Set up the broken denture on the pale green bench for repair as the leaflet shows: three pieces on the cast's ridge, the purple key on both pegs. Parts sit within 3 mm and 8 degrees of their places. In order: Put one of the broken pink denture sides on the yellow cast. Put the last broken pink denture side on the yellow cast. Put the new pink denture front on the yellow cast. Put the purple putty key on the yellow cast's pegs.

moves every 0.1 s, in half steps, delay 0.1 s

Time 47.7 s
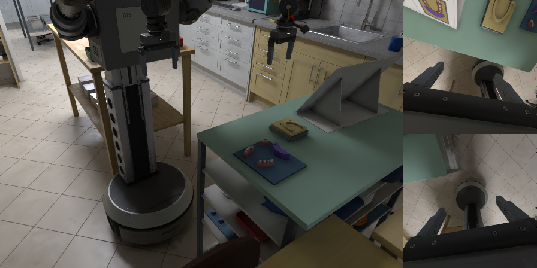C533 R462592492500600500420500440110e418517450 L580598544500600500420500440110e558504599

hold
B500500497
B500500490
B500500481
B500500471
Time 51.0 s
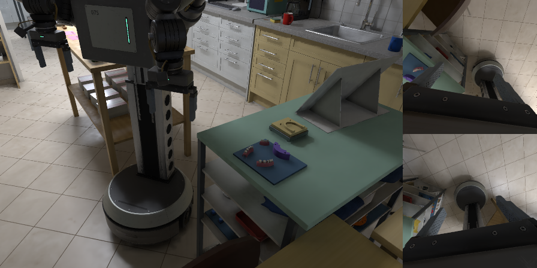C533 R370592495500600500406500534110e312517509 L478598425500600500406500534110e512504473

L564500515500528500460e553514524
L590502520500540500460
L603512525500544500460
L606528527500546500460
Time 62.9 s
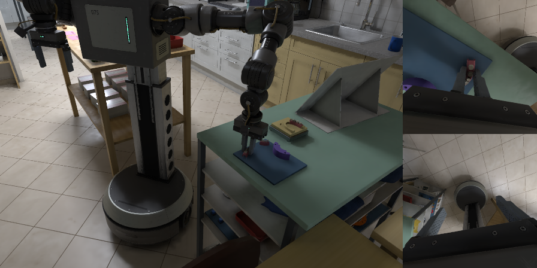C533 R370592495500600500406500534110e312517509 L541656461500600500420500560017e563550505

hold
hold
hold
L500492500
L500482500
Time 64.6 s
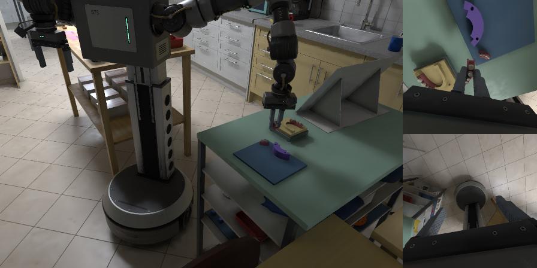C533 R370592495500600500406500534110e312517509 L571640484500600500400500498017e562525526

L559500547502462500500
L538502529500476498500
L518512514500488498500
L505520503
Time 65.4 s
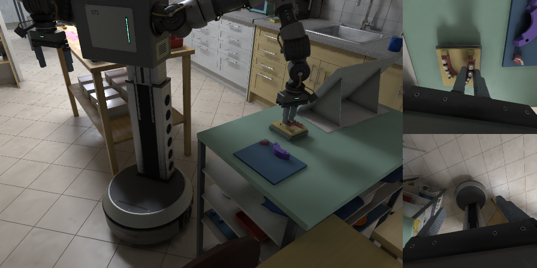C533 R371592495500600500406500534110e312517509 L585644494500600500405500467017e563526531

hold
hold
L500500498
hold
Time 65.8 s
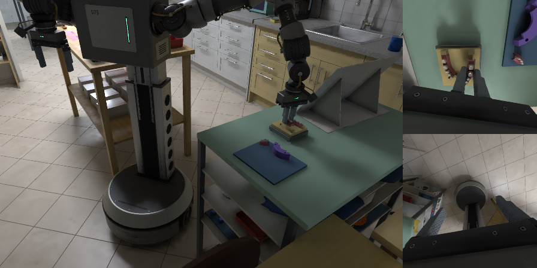C533 R370592495500600500406500534110e312517509 L584644494500600500405500468017e563526531

hold
hold
L500504500
L500510498
L500514498500498500500
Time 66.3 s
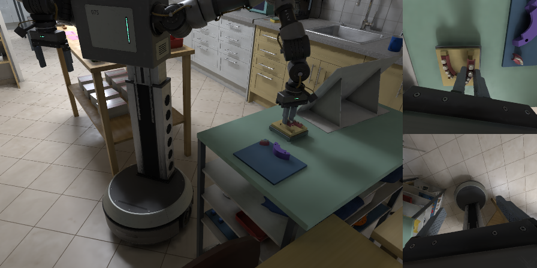C533 R370592495500600500406500534110e312517509 L585644494500600500405500468017e563526530

L500516500
L500514502
L500512500
L500508500
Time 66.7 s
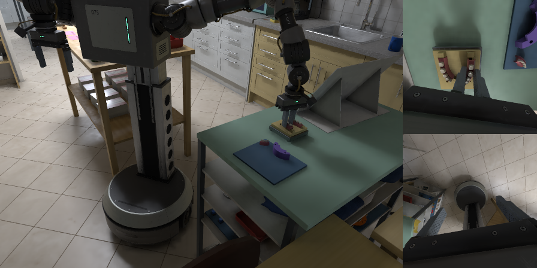C533 R371592495500600500406500534110e312517509 L584647494500600500406500467017e564529529

L500508498500498500500
L501506498
L501504498500498500500
L500502498500498500500
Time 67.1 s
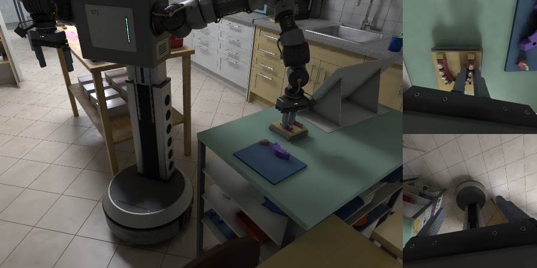C533 R371592495500600500406500534110e312517509 L585649494500600500406500466017e564530529

hold
hold
L500500500500500500515
L500500500500500500511
hold
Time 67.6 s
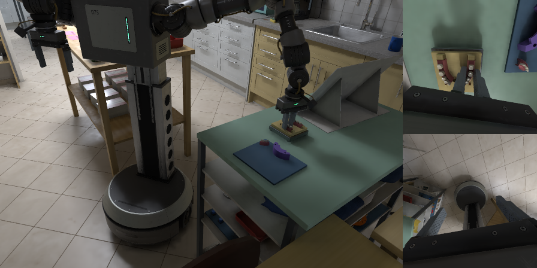C533 R371592495500600500406500534110e312517509 L585649494500600500406500465017e564530528

hold
hold
hold
L498492500
L498476500
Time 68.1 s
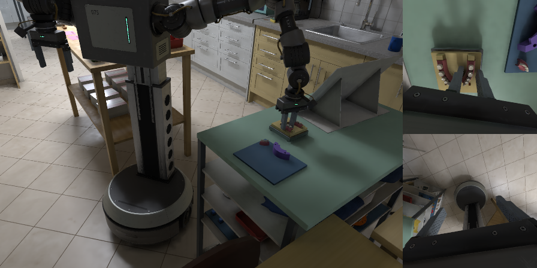C533 R371592495500600500406500534110e312517509 L585649493500600500406500465028e564531528

L500464500
L500462500
L496472499500508500500
L490486494500520500500
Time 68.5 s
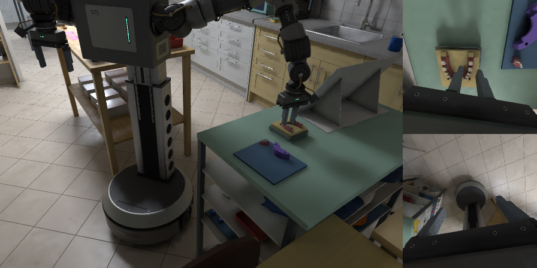C533 R370592495500600500406500534110e312517509 L585643493500600500406500465028e563526530

L482498486500540500500
L471500476500568500500
L462500471500588502500
L457500470500596502500
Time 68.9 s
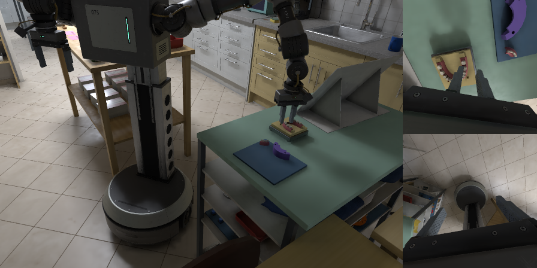C533 R371592495500600500406500534110e312517509 L581641491501600500400500495028e562524528

L457500470500600500500
L457500468500600500500
L457500468500598500500
L457500468500598500500
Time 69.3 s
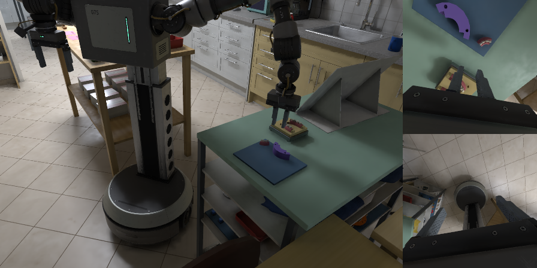C533 R370592495500600500406500534110e312517509 L572641484500600500422500563028e560523522

L457498470500596500500
L458498472500596500500
L465510476500580500500
L477526483498554500500
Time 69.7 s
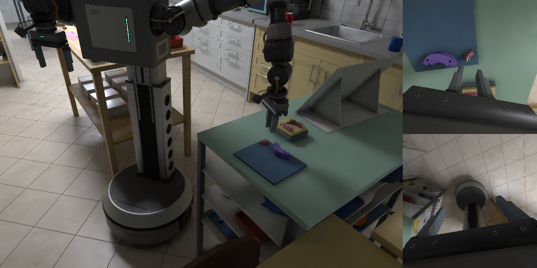C533 R370592495500600500406500534110e312517509 L563641477500600500484500599028e558522516

L487530491498528500500
L495516497500512500500
hold
hold
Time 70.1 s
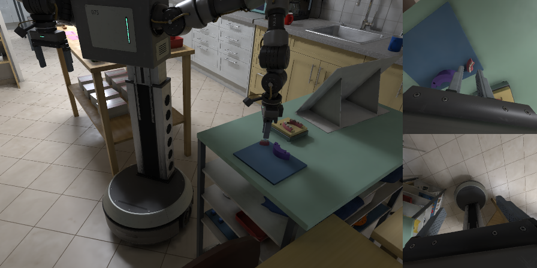C533 R371592495500600500406500534110e312517509 L559646475500600500511500599028e559526512

hold
hold
L502514500
L502528500
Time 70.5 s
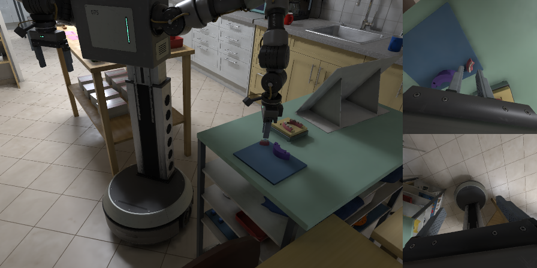C533 R370592495500600500406500534110e312517509 L559646475500600500511500599028e559526512

L502530501
L500524502
L498516500
L498510500
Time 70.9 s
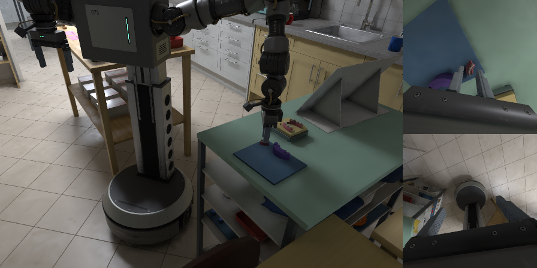C533 R371592495500600500406500534110e312517509 L560652475500600500511500599028e560530511

hold
hold
L500500500500500500479
hold
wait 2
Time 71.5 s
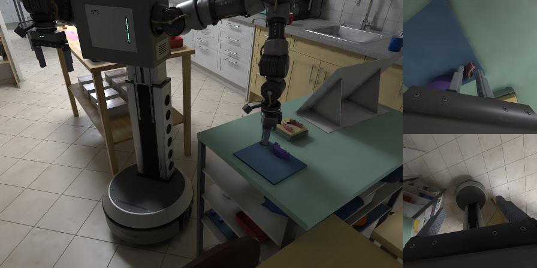C533 R370592495500600500406500534110e312517509 L560653475500600500511500599028e560532510

hold
hold
hold
hold
L500500500500500500497
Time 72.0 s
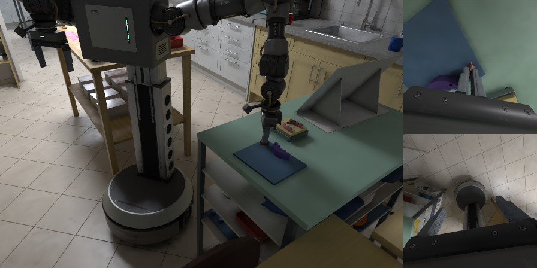C533 R370592495500600500406500534110e312517509 L560653475500600500511500599007e560532510

hold
hold
L500492500
L500482500
L500464500
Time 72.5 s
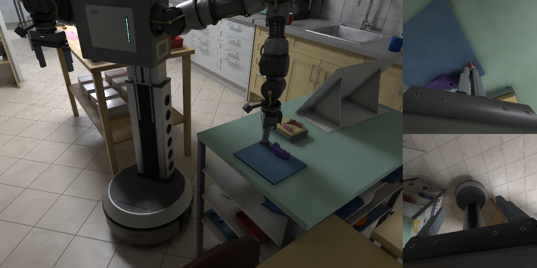C533 R371592495500600500406500534110e312517509 L560652475500600500511500599007e560531510

L499448502500502500500
L503436505500512500500
L509438510500526500500
L518462520500550502500
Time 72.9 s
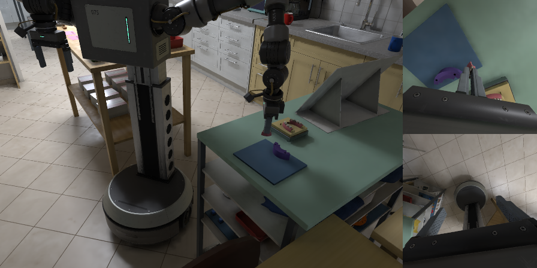C533 R370592495500600500406500534110e312517509 L560641475500600500517500599007e558523513

L528488530500572502500
L534500535500584500500
L534502535500588500500
L534500537500590500500
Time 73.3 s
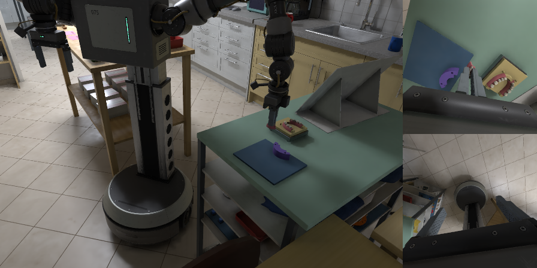C533 R371592495500600500406500534110e312517509 L566638482500600500565500576007e556516516

L534498537500590500500
L532498535500588500500
L534500537500590500500
L534500537500588500500
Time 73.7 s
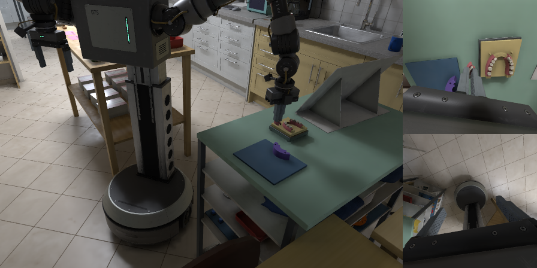C533 R370592495500600500406500534110e312517509 L573638489500600500598500520007e554513516

L532500535500588500500
L532498535500588500500
L534498535500590500500
L532500535500588500500
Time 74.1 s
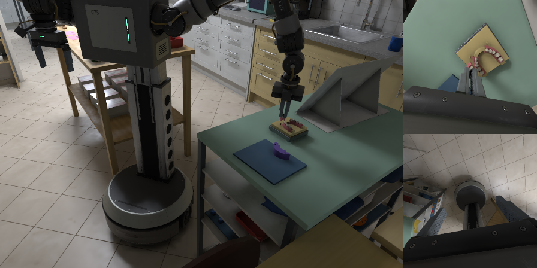C533 R371592495500600500406500534110e312517509 L580638497500600500589500455007e553512515

L531500533498580500500
L523500525500560500500
L514502515500538500500
L506512507500518500500
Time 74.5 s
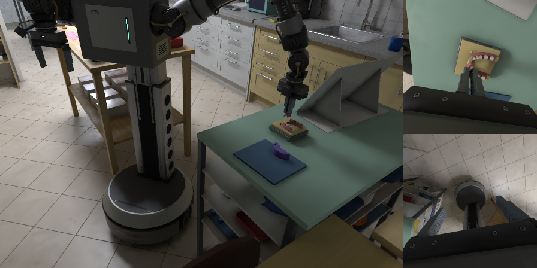C533 R371592495500600500406500534110e312517509 L586638503500600500556500417007e553513514

L500520502500506500500
L500514500
L500506500
hold
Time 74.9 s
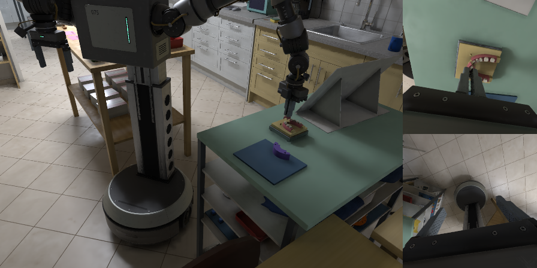C533 R371592495500600500406500534110e312517509 L587641504500600500551500414007e554515513

hold
L498500500
L498506500500498500500
L500510500
L500512500
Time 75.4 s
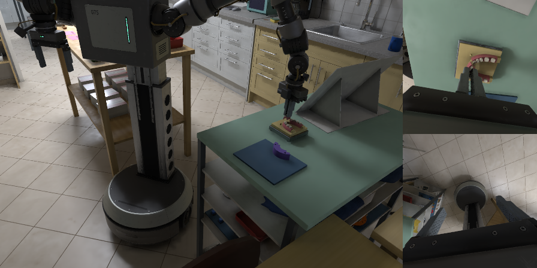C533 R370592495500600500406500534110e312517509 L586641504500600500551500414007e555516513

L500512500
L500512500
L500512500
L500510500
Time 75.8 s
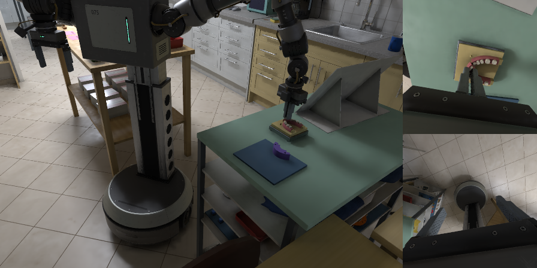C533 R371592495500600500406500534110e312517509 L587644504500600500552500414007e556518512

L500508500
L500506500
L500506500
L500504500
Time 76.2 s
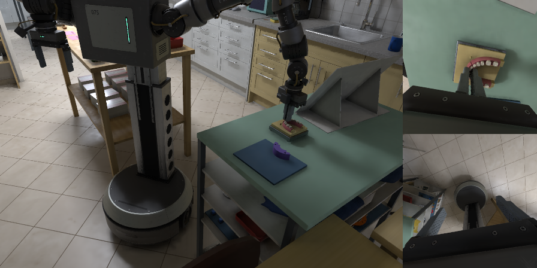C533 R371592495500600500406500534110e312517509 L587646504500600500552500414007e556520512

hold
hold
L500502500500500500511
hold
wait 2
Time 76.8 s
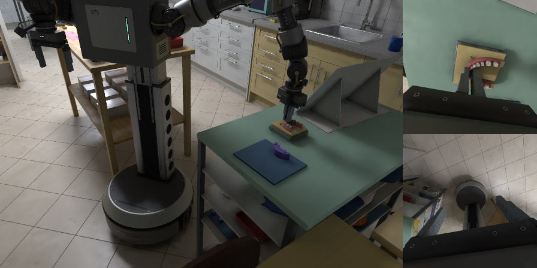C533 R370592495500600500406500534110e312517509 L587647503500600500552500414012e557520512

hold
hold
L498488500
L498470500
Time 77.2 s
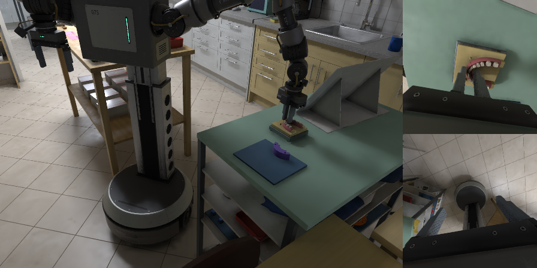C533 R371592495500600500406500534110e312517509 L587647503500600500552500414018e557521512

L496466493500494500500
L493480481500484500500
L484494461500464500527
L475500436500440500500
